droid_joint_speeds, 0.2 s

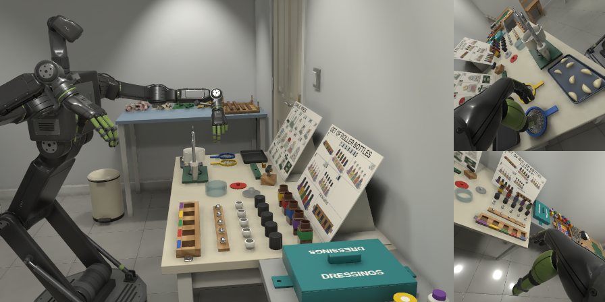R joints 120 99 -91 122 -93 82 -157, 365 -426 312, -1 0 -100, 100 0 -1, 96, tips 15 -12 123, 21 106 124, 4 106 125, -13 107 122, -28 104 102. L joints 65 52 -55 43 106 -86 -88, 532 437 99, 0 1 -100, -28 96 1, 29, tips 15 -25 124, 24 -69 125, 6 -69 125, -10 -40 66, -22 -39 59. Torso joints 433. Base. Camera 949 -1476 597, -18 94 -28, 98 18 -3

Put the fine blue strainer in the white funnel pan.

[0.00, 0.00, 0.00, 0.00, 0.00, 0.00, -0.01, 0.00, 0.000, 0.000, 0.000, 0.000, 0.000, 0.000, 0.000, 0.000, 0.000, 0.000, 0.000, 0.000, 0.000, 0.000, 0.000, 0.00, -0.07, -0.01, -0.12, -0.02, -0.03, -0.10, 0.70, 0.000, 0.000, 0.000, 0.000, 0.000, 0.000, 0.000, 0.000, 0.000, 0.000, 0.000, 0.000, 0.000, 0.000, 0.000, 0.000, 0.000, 0.000, 0.00]
